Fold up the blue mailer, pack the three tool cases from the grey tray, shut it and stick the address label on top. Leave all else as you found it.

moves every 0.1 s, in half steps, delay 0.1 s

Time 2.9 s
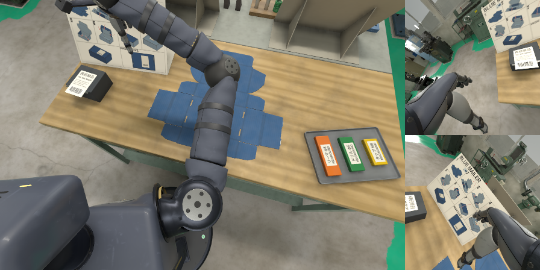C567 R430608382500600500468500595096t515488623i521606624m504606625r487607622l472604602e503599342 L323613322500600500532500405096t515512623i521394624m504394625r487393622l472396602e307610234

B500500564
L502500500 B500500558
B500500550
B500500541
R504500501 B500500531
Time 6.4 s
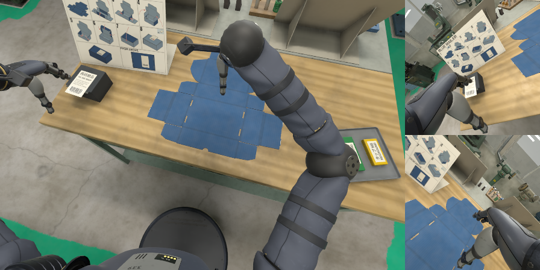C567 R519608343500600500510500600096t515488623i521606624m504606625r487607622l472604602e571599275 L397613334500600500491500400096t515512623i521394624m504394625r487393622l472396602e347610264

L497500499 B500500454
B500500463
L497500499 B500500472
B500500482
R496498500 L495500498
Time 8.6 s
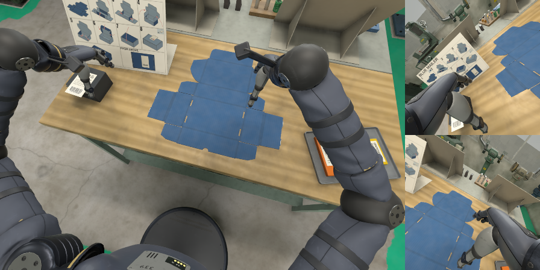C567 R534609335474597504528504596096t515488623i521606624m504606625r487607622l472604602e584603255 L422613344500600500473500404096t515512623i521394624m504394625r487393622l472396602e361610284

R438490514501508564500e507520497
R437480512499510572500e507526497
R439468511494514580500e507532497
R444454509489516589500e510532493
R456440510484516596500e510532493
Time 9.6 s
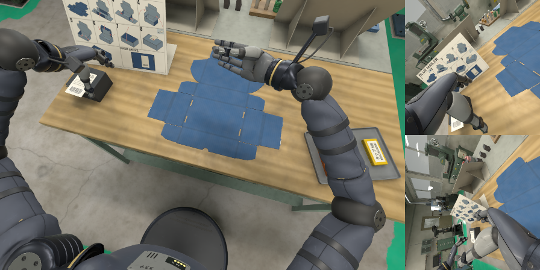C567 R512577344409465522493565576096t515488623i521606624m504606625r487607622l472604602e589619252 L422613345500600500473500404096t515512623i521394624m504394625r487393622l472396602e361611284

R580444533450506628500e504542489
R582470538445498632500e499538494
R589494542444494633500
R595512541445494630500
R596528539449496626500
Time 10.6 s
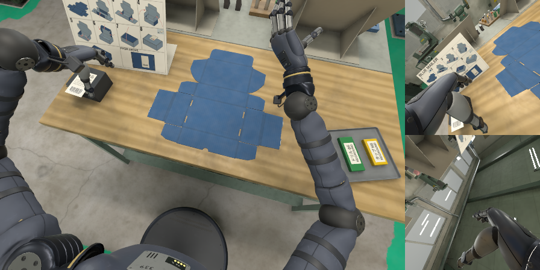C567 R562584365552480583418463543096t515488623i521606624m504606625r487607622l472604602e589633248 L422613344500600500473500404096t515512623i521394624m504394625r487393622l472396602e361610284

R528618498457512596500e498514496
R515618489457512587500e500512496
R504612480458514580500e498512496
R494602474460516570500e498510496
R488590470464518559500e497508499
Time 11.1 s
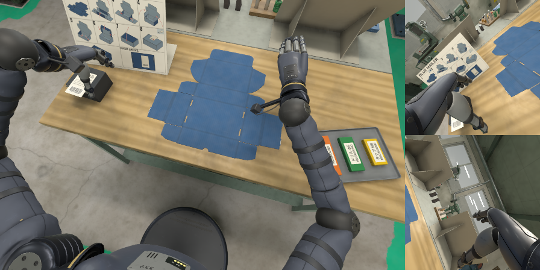C567 R569620363542560568475436572096t515488623i521606624m504606625r487607622l472604602e589638247 L422613344500600500473500404096t515512623i521394624m504394625r487393622l472396602e361611284

R486580467467518551500e499508498
R486568467470516543500e501506497
R501560469472516533500e502506495
R509554473476516525500e501508493
R512542479482512518500
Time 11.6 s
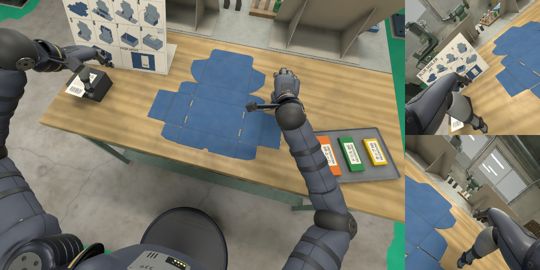C567 R565643353515591540515458590096t515488623i521606624m504606625r487607622l472604602e589640246 L422613344500600500473500404096t515512623i521394624m504394625r487393622l472396602e361611284

R507528483487508510500
R503514492494504505500
hold
hold
hold
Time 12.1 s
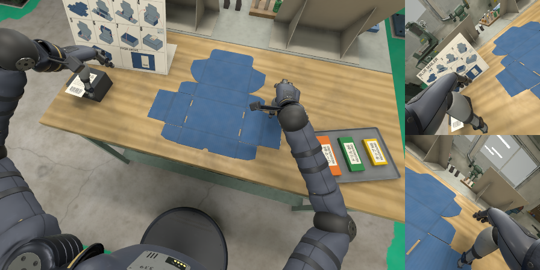C567 R567650349508595530525469592096t515488623i521606624m504606625r487607622l472604602e589641244 L422613344500600500473500404096t515512623i521394624m504394625r487393622l472396602e361610284

Rt501501500i500501500
Rt524515503i501509496m500505499r500501500
Rt552545494i503520490m500517497r499510496l499502498
Rt558573475i505535476m500530490r497521491l496505496
Rt530589456i505532475m500537481r496525486l491513490
Rt494574457i503518483m500528481r496525482l489518484
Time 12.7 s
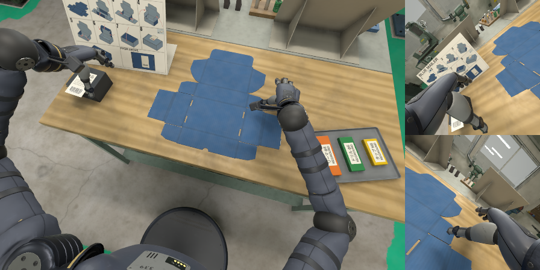C567 R567650349508595530525469592074t575542611i525632609m504630619r486622616l470606602e589641245 L422613344500600500473500404096t515512623i521394624m504394625r487393622l472396602e361610284

Rm501515488r498516487l492516485
Rt484517491i500500499m501504496r499505496l497504496
Rt493501502i495487512m500487510r500495504l499500500
Rt494485510i491456525m499442521r502463519l501486511
Rt486471512i491426524m500404496r505419506l506453517
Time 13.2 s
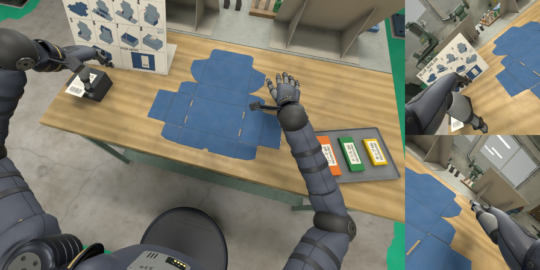C567 R567650350508595530525469592024t559599579i523633608m504643611r483636605l461620589e589641245 L422613344500600500473500404096t515512623i521394624m504394625r487393622l472396602e361610284

Rt475459505i496426511m502412461r506411471l514425494
Rt470459494i499454500r505440446l515435464
Rt478473494l518468459
Rt487485495i500496499m500498493
Rt494495498i501497499m500500494r500501497l500499493
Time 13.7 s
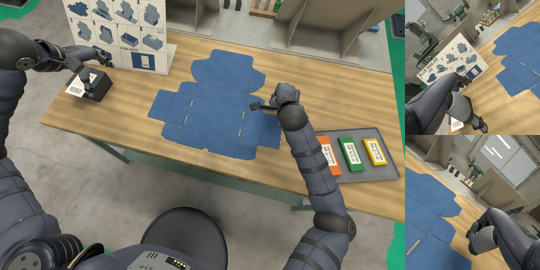C567 R567650349508595530525469592000t525547582i516552626m506544579r490540567l478539564e589641244 L422613344500600500473500404096t515512623i521394624m504394625r487393622l472396602e361610284

Rr500500499l500500497
Rt498498499l500501497 L509510505503498501500
Ri500499500 L526528517506498504500
Re500502500 L545550530511496504500e525530524
L567568534515496504500e538548533
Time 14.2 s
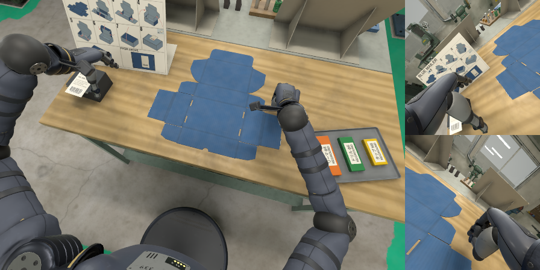C567 R567650349508595530525469592000t521544581i517548625m506544574r490540566l478539560e589641245 L428619348498600505475504403096t515512623i521394624m504394625r487393622l472396602e364614287

R500500500 L582580532519498502500e542558533
L591584523522500496500e541568525
L594580511523502492500e543574520
L589568500522504490500e538572511
L574554492519504489500e530562503
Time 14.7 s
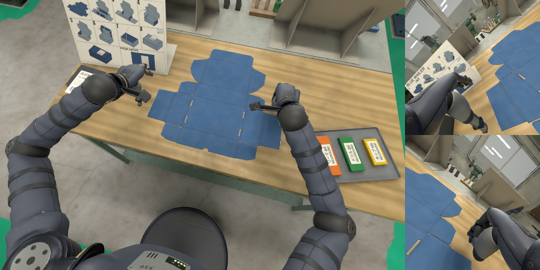C567 R567650349508595530525469592000t521544581i517548625m506544574r490540566l478539560e589641245 L450639354501598522475521405096t515512623i521394624m504394625r487393622l472396602e373628293

L553536490513504490500e520544500
L530520493506502493500e511524499
Le504512498
L502500499
hold
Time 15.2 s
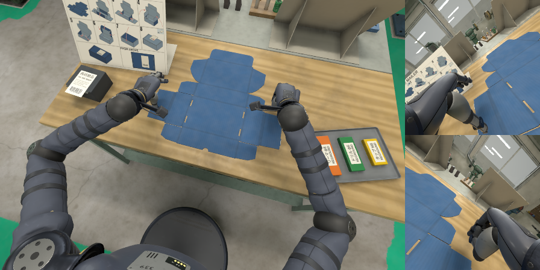C567 R567650349508595530525469592000t521544581i517548625m506544574r490540566l478539560e589641245 L460645353508595529475530408096t515512623i521394624m504394625r487393622l472396602e379639293

hold
Lt501500500i500499500
Lt520488503i501493497m500496500r500499500
Lt550458495i502483492m500486497r499491497l499498499
Lt559429477i504468479m500466488r498484494l495492495
Lt534411458i505470478m500466485r496471483l491486489
Lt494422456m500472482l490485486
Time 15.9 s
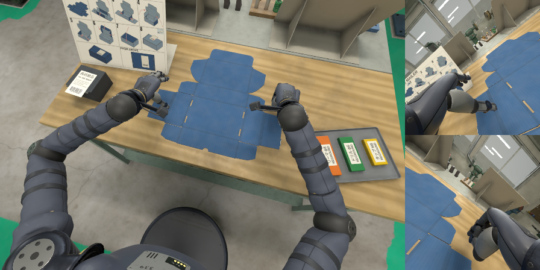C567 R567650349508595530525469592000t521544581i517548625m506544574r490540566l478539560e589641244 L460645353508595529475530408083t564476619i523378617m504377622r487384619l470393601e379639293

Lt478452472r497485489l493491490
Lt483480489i500499498m500492493l496494493
Lt495499501i496511510m500506506r500501501l499498497
Lt496514510i491540524m500549522r501529516l500508506
Lt488529513i491569523m501594504r504573511l506546517
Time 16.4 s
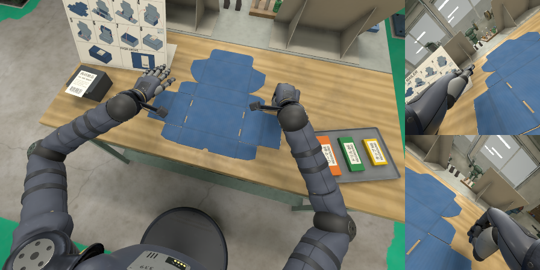C567 R567650349508595530525469592000t521544581i517548625m506544574r490540566l478539560e589641244 L460645353508595529475530408024t559400578i524368609m504353609r483363605l461379588e379639293

Lt476540506i495571512m502593464r506592474l514576496
Lt468542495i499551500m502556452r506566448l515568467
Lt476530492i501524496r503527457l518533456
Lt487516496l508505476
Lt494504497i501504499m500501495r500501494l501501492
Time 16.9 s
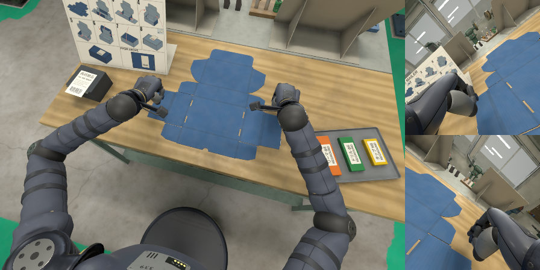C567 R567650349508595530525469592000t521544581i517548625m506544574r490540566l478539560e589641244 L460645353508595529475530408000t529450584i516447626m506456580r490460573l478461570e379639293

L501502506t498502499m500500496r500499495l500500497
L509506533502502499500i500502499r500499496
L518510560t499501499
L519512573
L519512573t499500500
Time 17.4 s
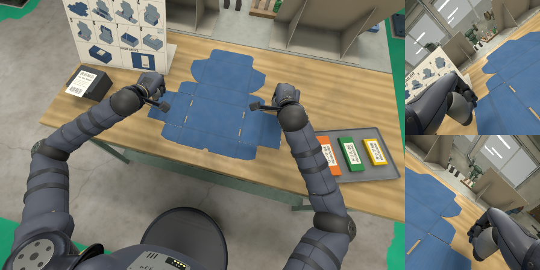C567 R567649349508595530525469592000t521544581i517548625m506544574r490540566l478539560e589641244 L462647360508595529474531408000t522456581i517453624m506456574r490460566l478461560e382639295

L518512571
L517510563
L511506537
hold
hold
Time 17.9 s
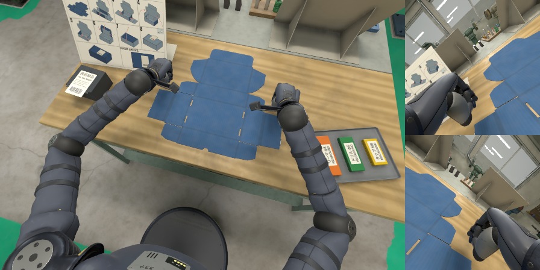C567 R567650349508595530525469592000t521544581i517548625m506544574r490540566l478539560e589641244 L467650377508595529474530408000t521455581i517453624m506456574r490460566l478461560e392640300

hold
hold
R500504500 L499504503
R500524500 L499524503
R499544503 L499544503e492512493
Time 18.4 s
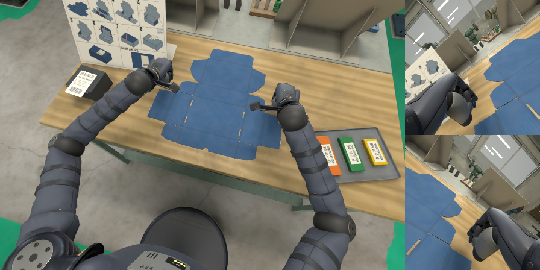C567 R567650349508595530525469592000t521544581i517548625m506544574r490540566l478539560e589642244 L467650377509595530474531408000t521455581i517453624m506456574r490460566l478461560e392640299

R499550503500502500500 L499550503
R499546503 L499546503
R498538501 L500538500
R500532500 L502532499
R502518499 L502518499
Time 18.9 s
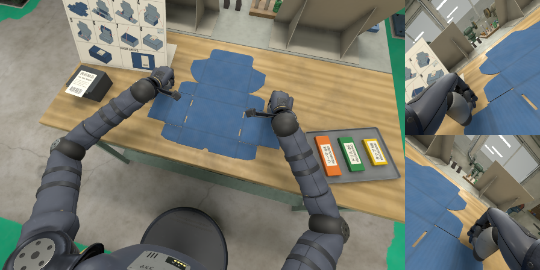C567 R566662350508595529525469592000t521544581i517548625m506544574r490540566l478539560e588647242 L466662377508595530475531408000t521455581i517453624m506456574r490460566l478461560e391644297

hold
hold
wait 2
R500500500
R500504500 L500504500
R500508500 L499508498
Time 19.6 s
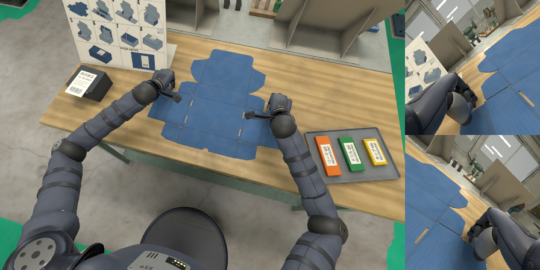C567 R567665350508595530525469592000t521544581i517548625m506544574r490540566l478539560e588648242 L467665377508595530475531408000t521455581i517453624m506456574r490460566l478461560e391645297

R500510500 L499510498
R500510500 L500510500
R500510500 L500510500
R498508501 L500510500
R500512500 L500514500i499497501
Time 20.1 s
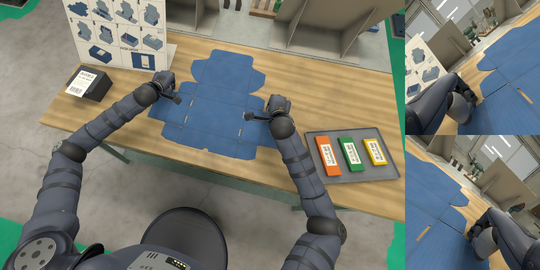C567 R567667350508595530525469592000t521544581i517548625m506544574r490540566l478539560e587649241 L467667377509595530475531409000t521455581i517452624m506456574r490460566l478461560e390646296

R501502502 L501502502
R501500502
Li500501500
Li500498501
Li500500501
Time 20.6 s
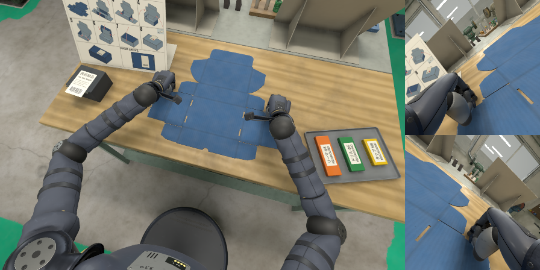C567 R567667350508595530525469592000t521544581i517548625m506544574r490540566l478539560e587649241 L467667377509595530475531408000t521455581i517451625m506456574r490460566l478461560e391646296

Li500502499
R500502500i499500500
Li501504499
R497504499500498500500 L499504498498498501500i501504499
R486504493496498502500 L505504487496498502500i501506498
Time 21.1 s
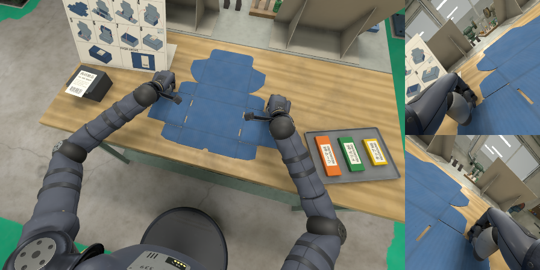C567 R566667350508595530525469592000t521544581i517548625m506544574r490540566l478539560e587649241 L467667377508595530475531408000t521455581i517451625m506456574r490460566l478461560e391646296

R473504486495500503500 L514502473495500503500i500503499
R475504476492500502500 L509502467493500503500i500502499
R485504467490500502500 L499504465490500502500
R487504459488500503500i500497499 L491504458488500503500
R486504451486500504500 L488504451486500504500i500502499
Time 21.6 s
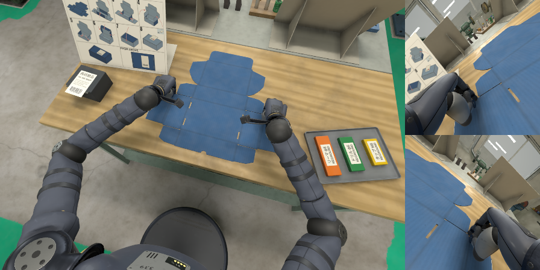C567 R562667344506597524526475593000t521544581i517550625m506544574r490540566l478539560e588650240 L467666370506597524475525406000t521456581i517451625m506456574r490460566l478461560e390647296

R485504445488500503500i500496499 L487504444488500503500i500501499
R483504442490500502500 L485504441492502502500
R483504437i501495498 L485506436494502501500i499500500
R483504435e522500463 L483506435i501506498e465498481
R483504435i500498499 L483506435i501508497
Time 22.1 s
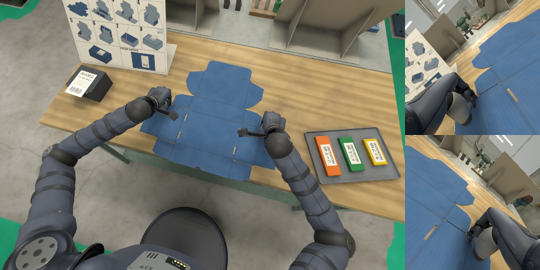C567 R557667326504598518526482595000t521544581i518545624m506544574r490540566l478539560e593650232 L463666352505598518474518405000t521456581i516447626m506456574r490460566l478461560e381647292

R483504437i500499500 L485506436i502510496
R483504442 L487506440i500502499
R485504445 L487504444i501507498
R487504453i500499500 L488504452i500502499
R491504462i500499500 L488504461i502509496
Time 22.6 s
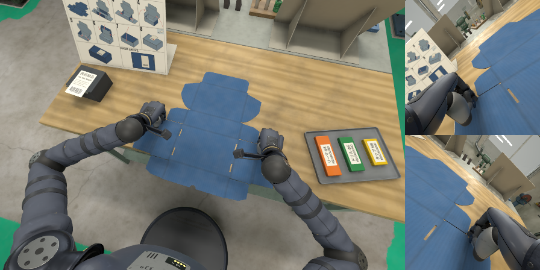C567 R553666312505598518526482595000t521544581i517547624m506544574r490540566l478539560e596650224 L459666338505598517474518405000t521456581i518455624m506456574r490460566l478461560e375647287

R499498479 L491498480i501506497
R505490496 L493490499
R506490504i499500500 L496488506i500501500
Ri500501501 Li499494503
Li498492504
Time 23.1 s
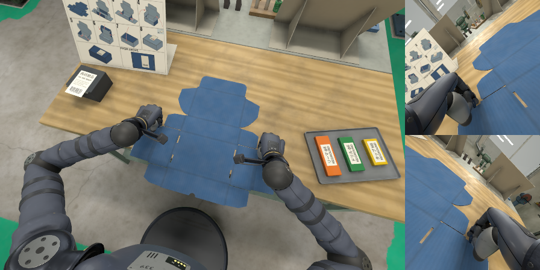C567 R553665308504598517526483595000t521544581i517547624m506544574r490540566l478539560e598650222 L457665335504599517474517405000t521456581i519459622m506456574r490460566l478461560e373646286

Ri500501500 Li499493503
hold
R500496500e502490499 L501496502e501492502
R500486500i500502501e502482499 L500486500e501482502
R500474500i500502501e500474500 L500476500e500474500
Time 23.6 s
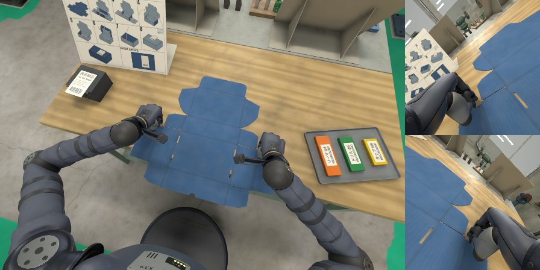C567 R553664308504598517526483595000t521544581i518546624m506544574r490540566l478539560e598648222 L457663335504599516474517405000t521456581i518452624m506456574r490460566l478461560e373644286

R500466500e500466500 L500466500e500466500
R500458500e500460500 L500458500e501460502
R500450500e501456502 L499450498e502456504
R500448500e500456504 L501448497e502456504
R500456500e501460502 L500456500e501458502
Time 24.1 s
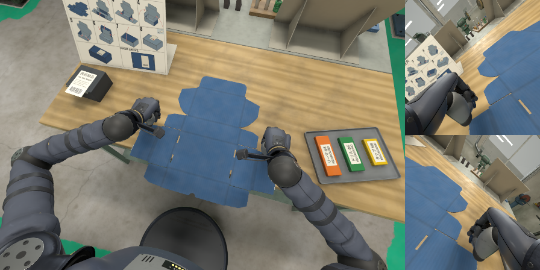C567 R553653309504598517526483595000t521544581i518548625m506544574r490540566l478539560e598639222 L457653335505598517474517405000t521456581i518452624m506456574r490460566l478461560e373635286

R500464500e499462498 L500464500e500462500
R500460500e500460500 L500462500e500460500
R500460500e500460500 L500460500e500460500
R499460498e500460500 L500460500e500460500
R499464498e499462498 L500462500e500462500
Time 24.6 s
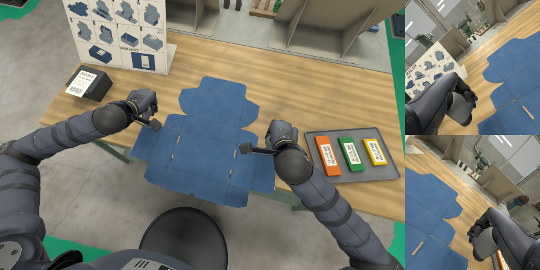C567 R553640308504598517526483595000t521544581i518548625m506544574r490540566l478539560e598625223 L457640335504599517474517405000t521456581i518452624m506456574r490460566l478461560e373622287

R500462500e500460500 L500460500e500462500
R500462500e500460500 L500462500e500462500
R500460500e500460500 L500462500e500460500
R500460500e500460500 L499460498e500460500
R500462500e499462498 L499462498e500462500
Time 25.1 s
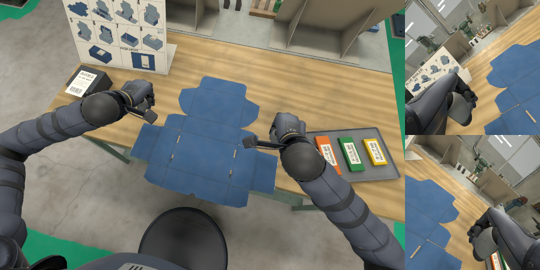C567 R553630308504598517526483595000t521544581i518548625m506544574r490540566l478539560e598616223 L457630335504599517474517405000t521456581i518452624m506456574r490460566l478461560e373613287

R500460500e499462498 L500462500e500462500
R500458500e500460500 L500460500e501458502
R500462500e500460500 L500462500e500460500
R500464500e501462497 L500462500e500462500
R500462500e499462498 L500460500e500462500
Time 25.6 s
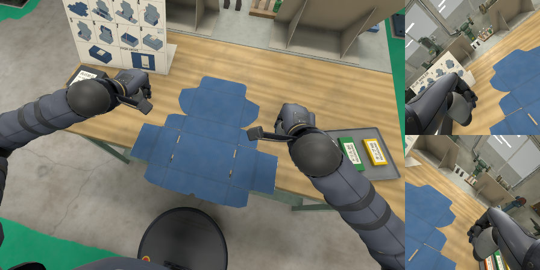C567 R553619309504598517526483595000t521544581i518548625m506544574r490540566l478539560e598605223 L457619335504599517474517405000t521456581i518452624m506456574r490460566l478461560e373602287

R500462500e499460498 L500462500e500460500
R500468500e500462496 L500470500e499462498
R500478500e500472496 L500478500e498472496
R499490498 L500488500e499486498
hold
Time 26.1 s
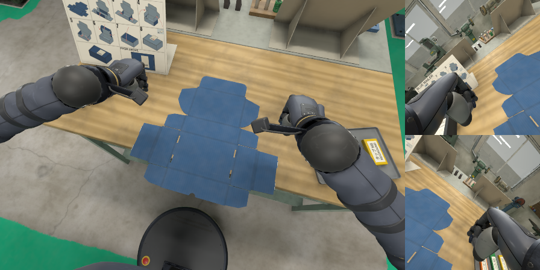C567 R553611309504598517526483595000t521544581i518548625m506544574r490540566l478539560e598595222 L457611335504599517474517405000t521456581i518452624m506456574r490460566l478461560e373592286

hold
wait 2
R500498500
Rt502503502i499507502m500499502
Rt515516507i498535504m499501518r500499508l500499501
Rt527530507i501567495m498533548r498511537l498501518
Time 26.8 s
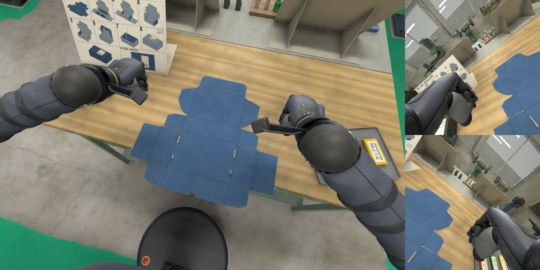C567 R553611308504598517526483595000t523546582i517552626m506543575r490540566l478539560e598595222 L457611335505599517474517405000t521456581i518452624m506456574r490460566l478461560e373591286

Rt531541500i505582474m498587541r495555553l490528542
Rt522542489i507564468m499605507r493598526l482569533
Rt509533484i508529479m500577480r495588498l484581505
Rr498549481l490556484
Ri504503496m500508492r500514489
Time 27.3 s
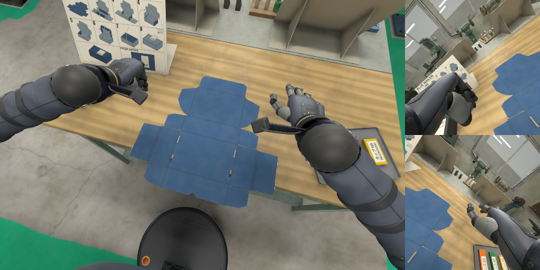C567 R553611309504598517526483595031t560596580i523640601m504645610r483627612l461600601e598595222 L457611335505599517474517405000t521456581i518452624m506456574r490460566l478461560e373591286

Rt497501500m500502497r499507493l500505494
Rt498500500r500505495
R505502502497498499500t499500500
R509504505496496495500
R515506508493494494500r500501499e495504504
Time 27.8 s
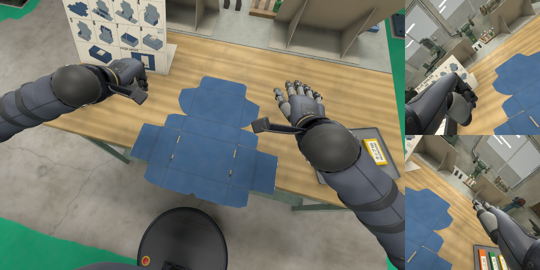C567 R554612309505599516525484595030t555604574i527643597m504653602r483644598l460622585e598595222 L457611335505599517474517405000t521456581i518452624m506456574r490460566l478461560e373591286

R521508512490492494500e494508505
R527512514489490492500e493506508
R532514516487488491500e493508508
R537518518484486490500e492508511
R540520519482482491500e492508511
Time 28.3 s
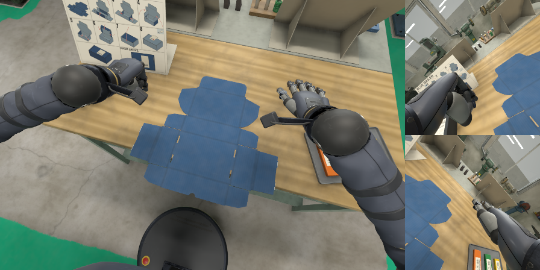C567 R561615312511599505515493599030t555604574i527643597m504653602r483645597l460622585e596597224 L457611335505599517474517405000t521456581i518452624m506456574r490460566l478461560e373592286

R542522518480480492500e490510511
R545524516479476492500e488510512
R547528515480472494500e488510512
R546530513481470498500e488512512
R547532511482466500500e486512513
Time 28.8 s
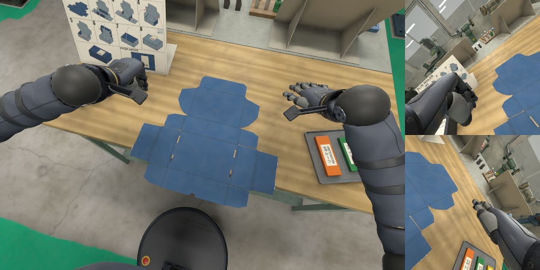C567 R573621316518598491494510599030t555604574i527643597m504653602r483645597l460622585e594599227 L457611335505598517474517405000t521456581i518452624m506456574r490460566l478461560e373591286

R545536510486464502500e485512514
R542538509487462506500e484512512
R538540506491460509500e485512514
R536544505496458511500e484514512
R530548503499458512500e484514512
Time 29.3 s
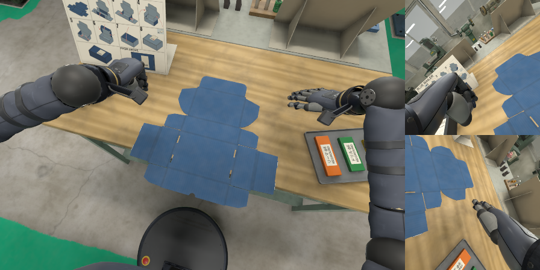C567 R586633318518597484456523587030t555604574i527643597m504653602r483645597l460622585e589603232 L457611335505599517474517405000t521456581i518452624m506456574r490460566l478461560e373591286

R523548502502460514500e484512512
R518548500508460516500e484510512
R512548501510462517500e484510512
R508548498515466517500e485512514
R504546498517470516500e485512510
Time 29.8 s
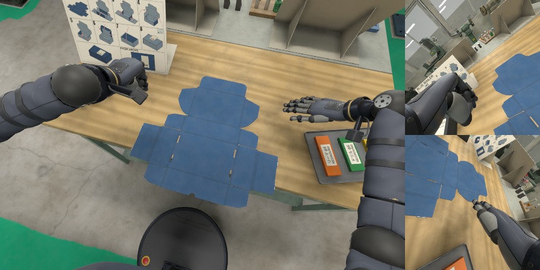C567 R591645319508599493426511567030t555604574i527643597m504653602r483645597l460622585e585605235 L457611335505599517474517405000t521456581i518452624m506456574r490460566l478461560e373592286

R499544498518472516500e486508509
R496542500520476515500e486508509
R493538499519480513500e486508509
R491534500519482511500
R491528500518486509500
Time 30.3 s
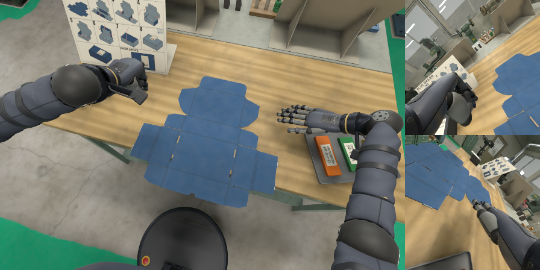C567 R589658320491599513411486544030t555604574i527643597m504653602r483645597l460622585e580608238 L457611335505599517474517405000t521456581i518452624m506456574r490460566l478461560e373591286

R491524500515490508500
R492520497512492507500
R495514498512494506500
R497510499508496503500
R497506499
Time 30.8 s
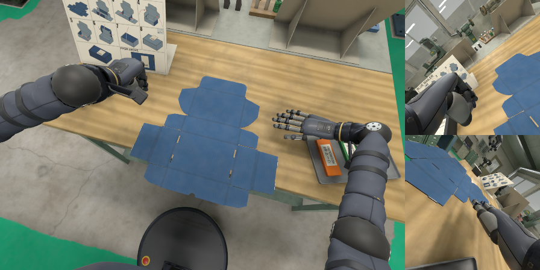C567 R587664320483595525409475534030t555604574i527643597m504653602r483645597l460622585e579609238 L457611335505599517474517405000t521456581i518452624m506456574r490460566l478461560e373591286

hold
hold
hold
L501502497
L509512491499506503500
L523526483497514504500e514524496
